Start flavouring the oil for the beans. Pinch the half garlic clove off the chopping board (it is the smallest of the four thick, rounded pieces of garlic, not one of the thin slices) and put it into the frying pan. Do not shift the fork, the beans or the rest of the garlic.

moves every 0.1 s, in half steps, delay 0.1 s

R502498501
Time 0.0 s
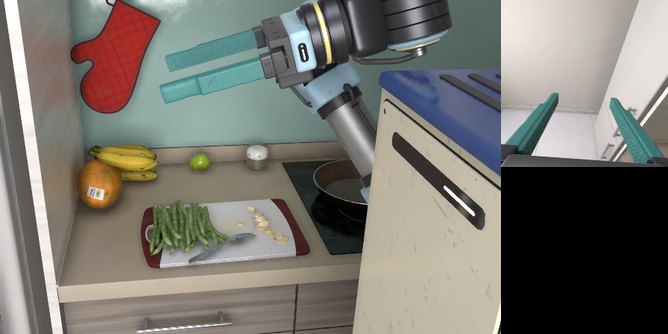C524 R478538393405529494492493599080e522550479

R500500500
R494508503503502499500
R483520506506502494500e507498504
R471532510510504492500e511496509
R458546519512506488500e514496511
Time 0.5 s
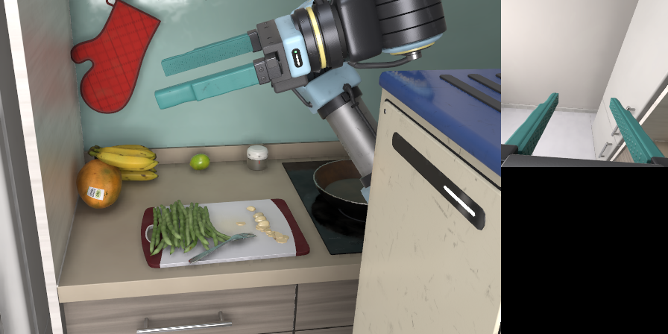C524 R476540393405531495492491599080e523550480

R448560529515508483500e518496513
R439574541517510480500e521496515
R434588556519512476500e525496517
R433598574516514472500e529496522
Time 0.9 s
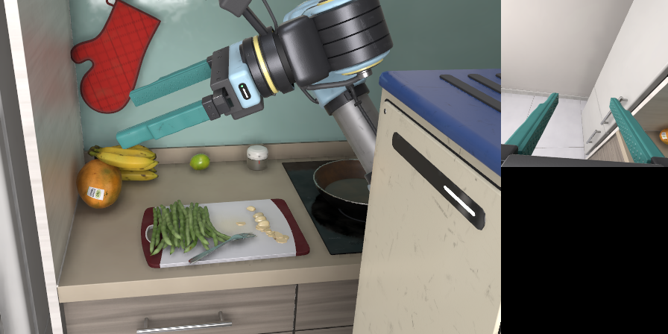C524 R464553399409542506497481598080e527549483

R433608593514516469500e532494524
R438616612512518468500e535494523
R448624634509522466500e539496525
R461630656504524463500e543496525
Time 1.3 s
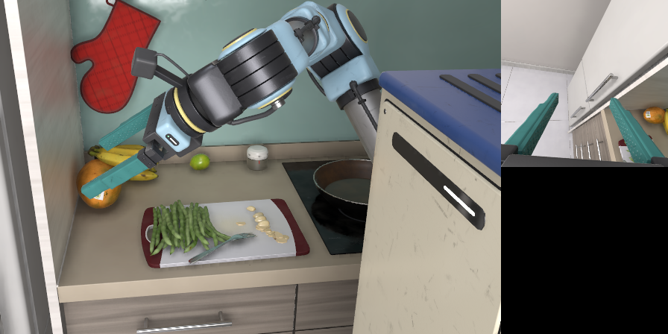C524 R449577419423560522503469595080e534547488

R479630669498526464500e547496526
R495628681493528468500e550496525
R513624687487528471500e552498526
R531618691482530475500e555500528
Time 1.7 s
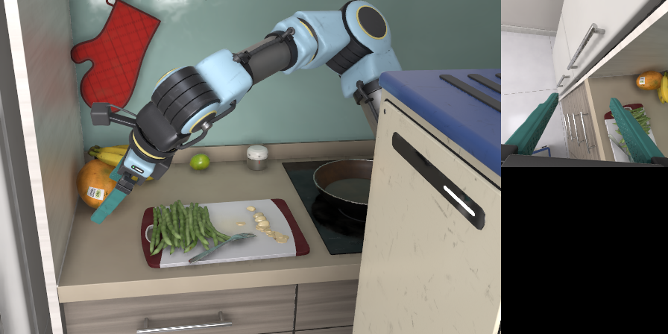C524 R443607456447577535514467593080e544546493

R546610690480532483500e557500525
R558602688477532491500e560500524
R572590680478532498500e561502522
R584578673481532505500e562502518
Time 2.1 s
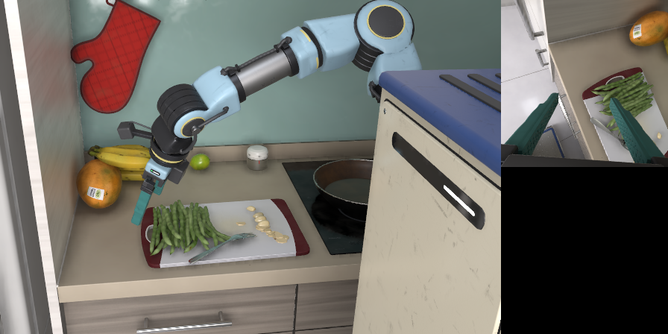C524 R452632499466589532532479592080e556547499

R593568664484532507500e559502514
R596554648489532510500e554502511
R601546636494530510500e551502507
R602536618496526511500e546500504
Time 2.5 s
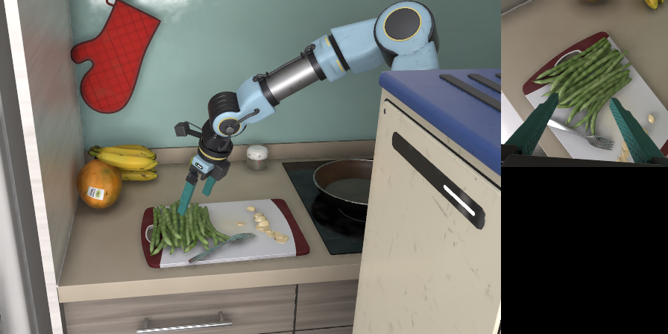C524 R472648536469591528555492583080e569548503

R596528601497524510500e539498500
R584520582500522507500e531500499
R567514563501516505500e523500500
R551508544502512504500e515498498
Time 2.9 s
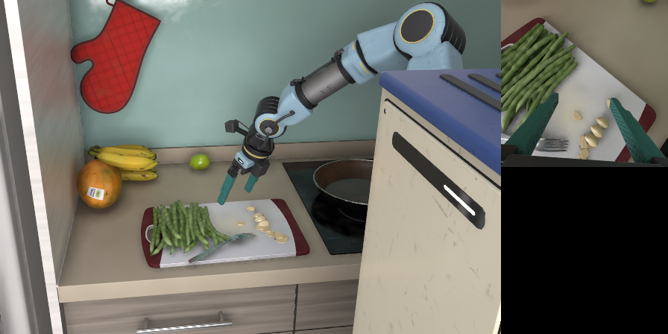C524 R492655559468589532569499572080e579548504

R531504526e508498498
R513502510500502500500e503500499
R503500502500502500500
hold
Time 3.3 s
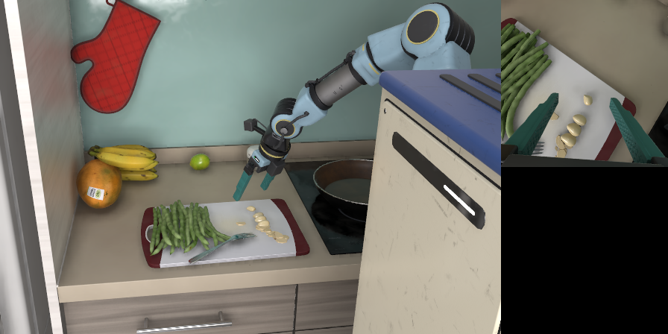C524 R500657566468589534573500568080e581548504

hold
hold
hold
hold
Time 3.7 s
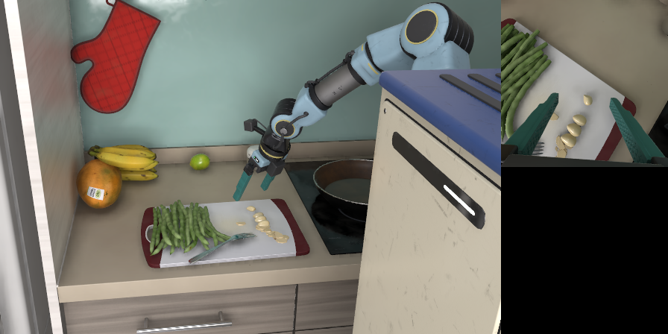C524 R500657566469588535574500568080e581548504

R499496497
hold
hold
hold
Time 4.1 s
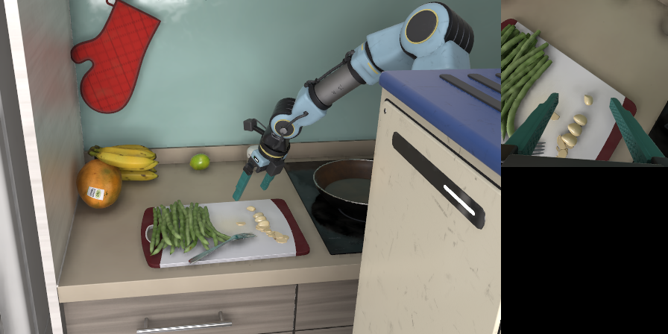C524 R500656566469588535574500568080e581548503

R501512505500500500460
R503524511500500500460
R503532511500500500460
R501534510500500500461
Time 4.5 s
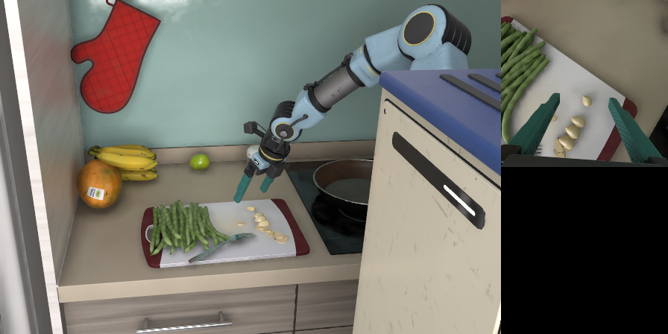C524 R500659567469589534574500568072e580549505

R498532508
R499526506
R499520502
R499512502
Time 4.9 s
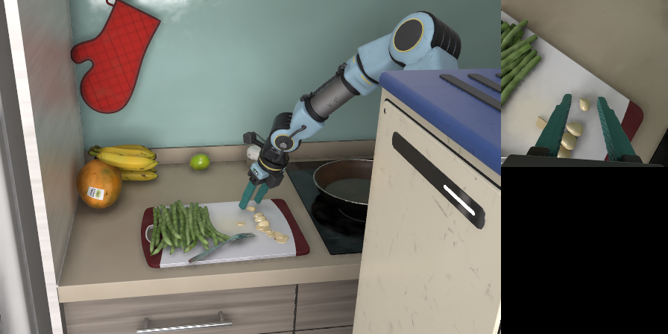C524 R500667569469589534574500568036e577553509

R500504500
R500500500
hold
hold
